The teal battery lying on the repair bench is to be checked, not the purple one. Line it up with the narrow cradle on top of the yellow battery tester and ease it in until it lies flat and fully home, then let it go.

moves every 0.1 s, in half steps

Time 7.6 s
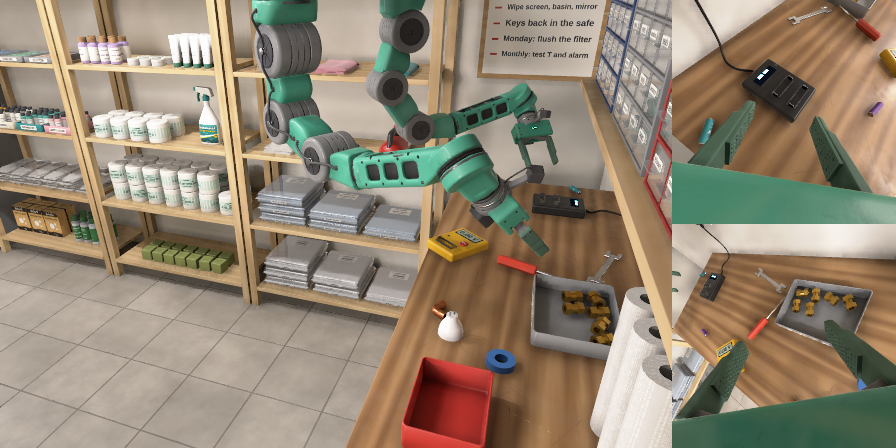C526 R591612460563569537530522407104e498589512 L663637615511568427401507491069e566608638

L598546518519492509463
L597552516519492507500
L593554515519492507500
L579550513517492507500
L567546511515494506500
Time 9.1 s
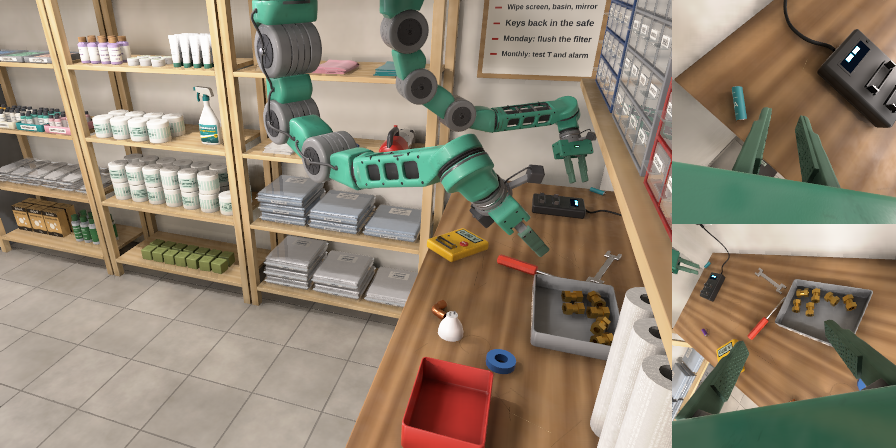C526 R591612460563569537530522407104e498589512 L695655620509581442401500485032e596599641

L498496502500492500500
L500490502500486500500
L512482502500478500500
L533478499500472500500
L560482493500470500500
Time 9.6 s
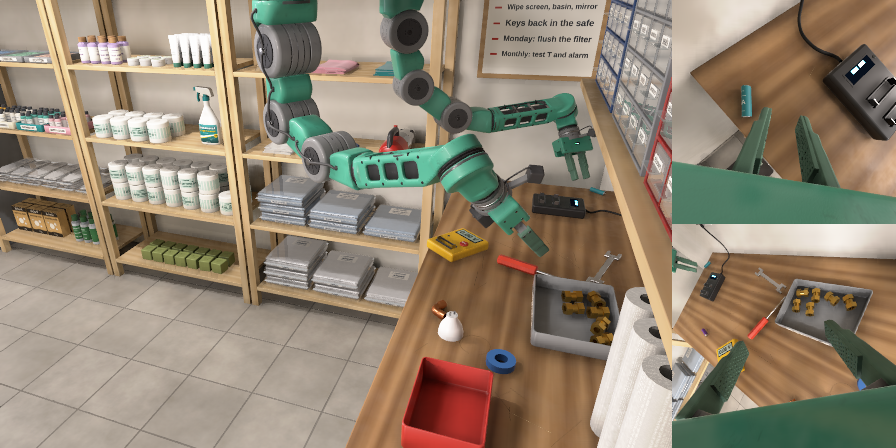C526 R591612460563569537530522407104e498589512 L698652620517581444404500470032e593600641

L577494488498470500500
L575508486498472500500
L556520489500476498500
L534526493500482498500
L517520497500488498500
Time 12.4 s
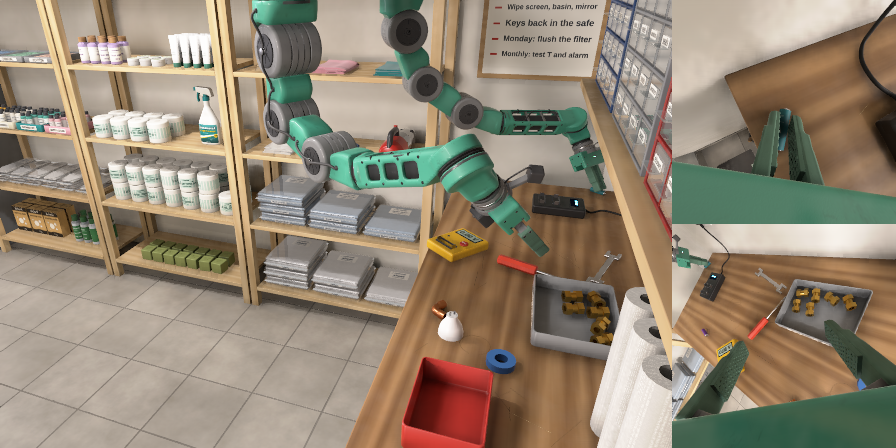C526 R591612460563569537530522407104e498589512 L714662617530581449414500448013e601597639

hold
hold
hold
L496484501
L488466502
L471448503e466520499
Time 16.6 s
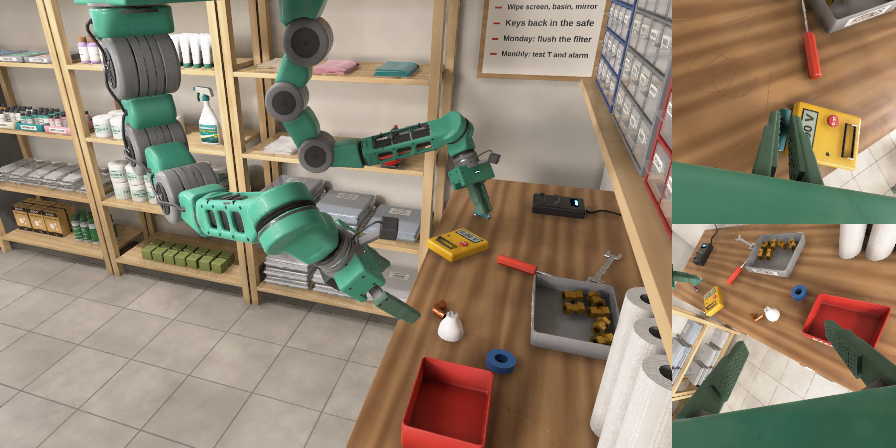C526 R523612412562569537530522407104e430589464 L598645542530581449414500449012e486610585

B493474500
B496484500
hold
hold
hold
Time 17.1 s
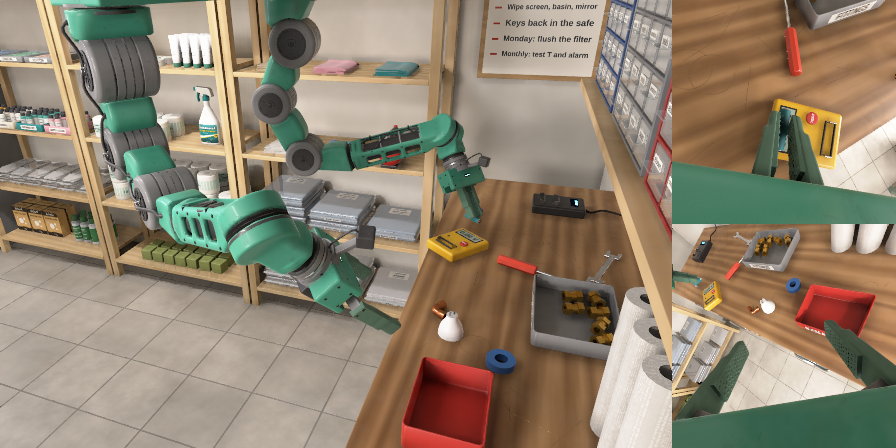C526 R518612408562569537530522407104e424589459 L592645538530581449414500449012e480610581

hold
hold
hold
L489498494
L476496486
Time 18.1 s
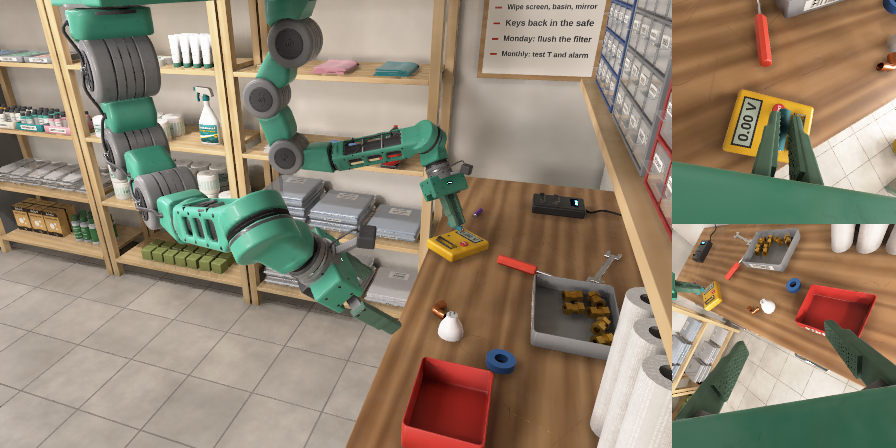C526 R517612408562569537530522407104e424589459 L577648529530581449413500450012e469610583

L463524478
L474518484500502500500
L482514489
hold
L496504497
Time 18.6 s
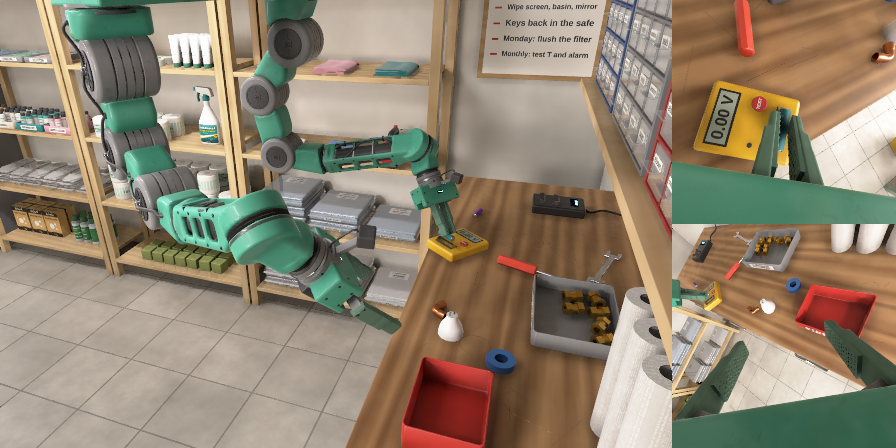C526 R517612408562569537530522407104e424589459 L572651526529581449413500451012e463609585

L500500500
L500500500
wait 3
L500502500
L502506500
L502508502
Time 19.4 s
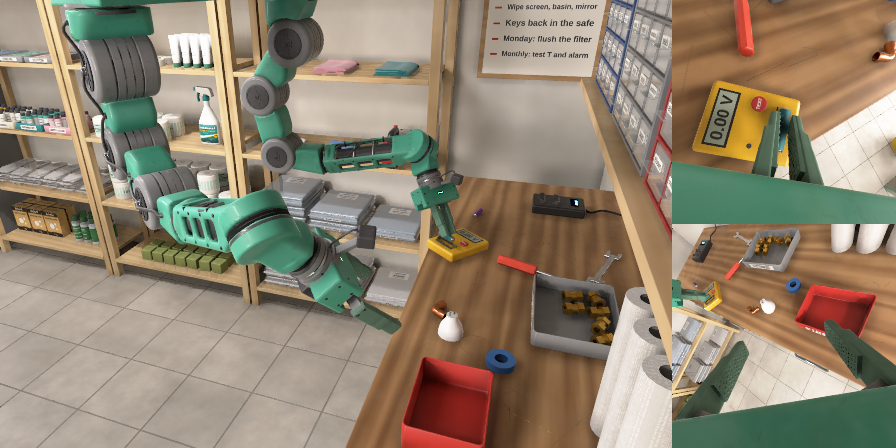C526 R517612408562569537530522407104e424589459 L573652526529581449413500451012e464609585

L500510502
L500510500
L500512500
L500510500
L500510500
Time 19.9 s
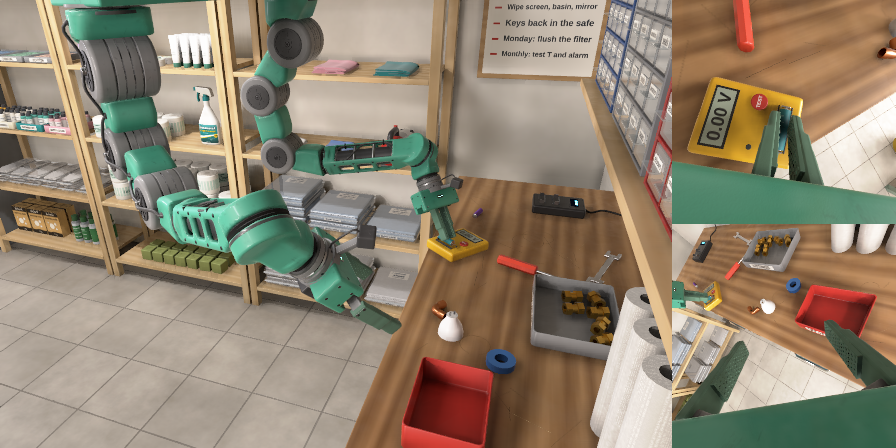C526 R517612408562569537530522407104e424589459 L572655526529581449413500451012e463610585

L500508500
hold
L500502500
L500504500
hold
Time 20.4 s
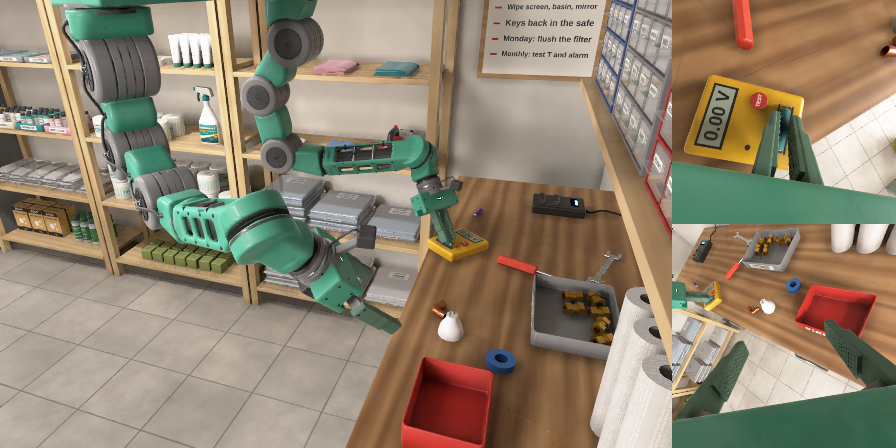C526 R517612408562569537530522407104e424589459 L573656526529581449413500451012e463610585

L500500500
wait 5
L500500500500500500514
L500500500500502500505
hold
L502498500
hold
hold
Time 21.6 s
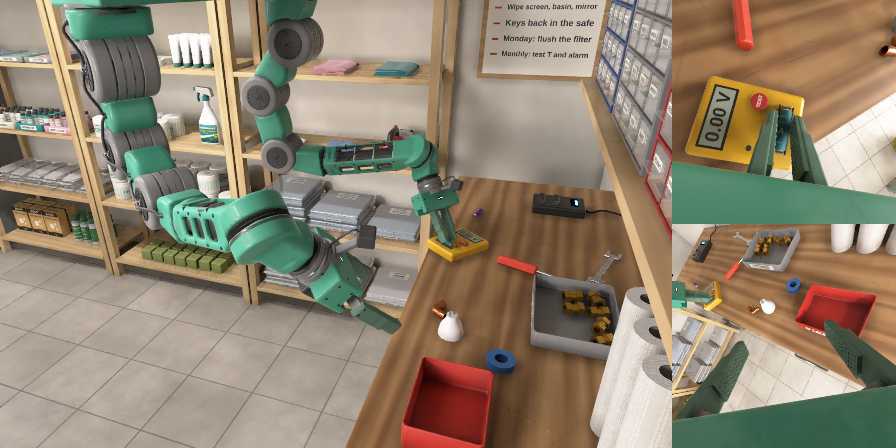C526 R517612408562569537530522407104e424589459 L573656526529581449413500451017e464610585

L500500500500500500503
hold
hold
L500492500
L500480500500500500540
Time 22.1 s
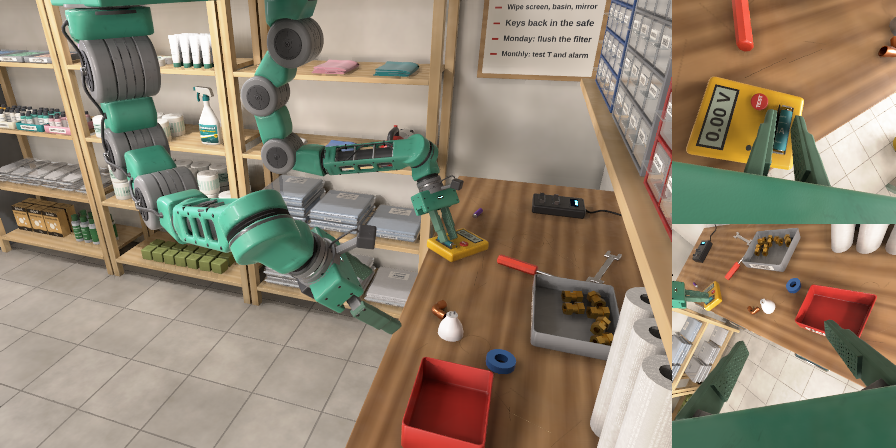C526 R517612408562569537530522407104e424589459 L573655526529581448413500451022e464610585

L497456506500500500540
L492436513500500500540
L486424524500500500540
L483418530500500500540
L483428530500500500540
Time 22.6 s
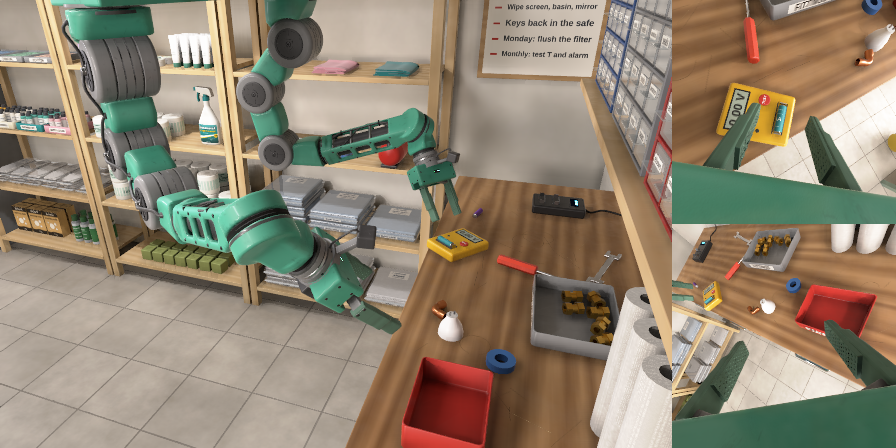C526 R517612408562569537530522407104e424589459 L570637531529581449413501451064e462607585

L486440524500500500540
L490466515500500502535
L497484506
hold
hold
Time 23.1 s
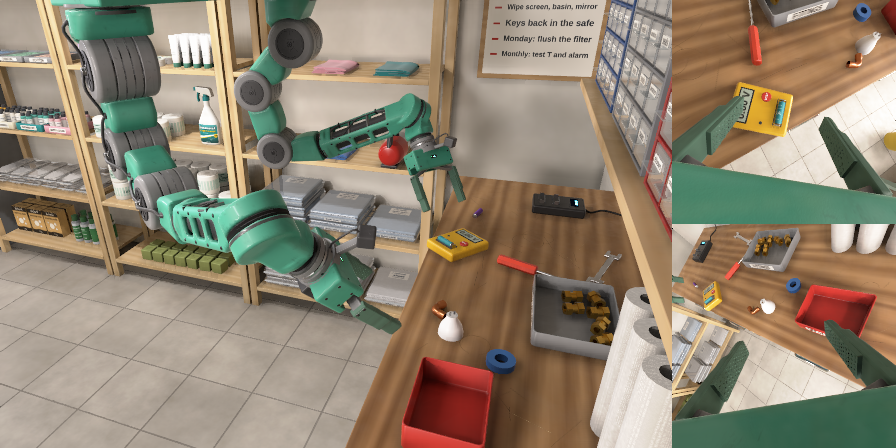C526 R517612408562569537530522407104e424589459 L568631534529581448413500451104e461606584

hold
hold
hold
hold
hold
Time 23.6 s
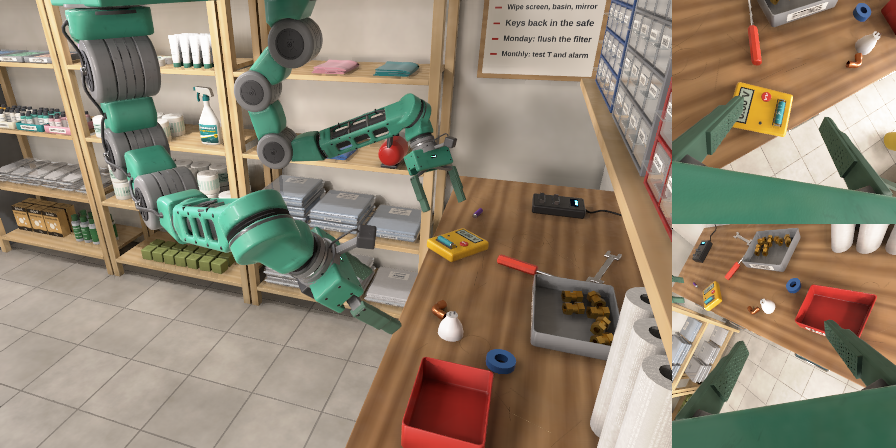C526 R517612408562569537530522407104e424589459 L568631534529581448413500451104e461606584

hold
hold
hold
hold
hold
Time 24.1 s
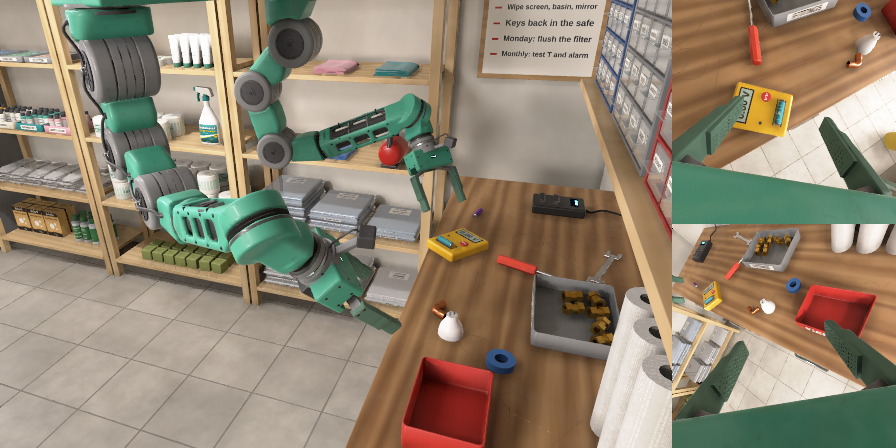C526 R517612408562569537530522407104e424589459 L568631534529581448413500451104e461606584

done
